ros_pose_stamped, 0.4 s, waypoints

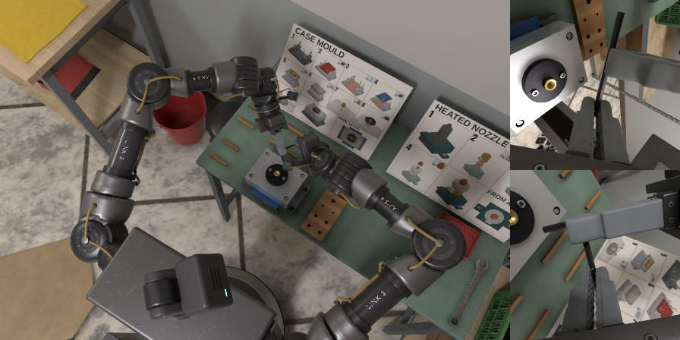R 577 -6 236, 40 59 -71, 39 59 71, 5. L 540 30 229, -41 -58 -71, -41 -58 71, 5. Base. Camera 82 -179 1347, 30 20 -93, 51 -86 -2
right_pose: {position: {x: 0.5770, y: -0.0056, z: 0.2357}, orientation: {x: 0.270, y: 0.884, z: 0.366, w: 0.113}}
right_gripper: {position: 0.0047}
left_pose: {position: {x: 0.5398, y: 0.0296, z: 0.2291}, orientation: {x: 0.881, y: -0.278, z: -0.115, w: 0.364}}
left_gripper: {position: 0.0045}
base: {forward: 0.0000, left: 0.0000, turn_left: 0.000}

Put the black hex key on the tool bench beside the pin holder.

right_pose: {position: {x: 0.5768, y: -0.0048, z: 0.2356}, orientation: {x: 0.269, y: 0.883, z: 0.367, w: 0.113}}
right_gripper: {position: 0.0043}
left_pose: {position: {x: 0.5399, y: 0.0298, z: 0.2288}, orientation: {x: 0.881, y: -0.278, z: -0.115, w: 0.364}}
left_gripper: {position: 0.0235}
